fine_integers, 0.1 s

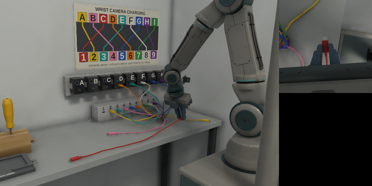R 405 -38 60, 10 -41 -90, -97 -25 1, 15. Camera -347 766 401, 78 -59 -21, -60 -80 2
40525,-3833,6046,22364,-17286,4947,1472

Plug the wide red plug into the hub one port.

40902,-2885,9450,23900,-15484,5369,0
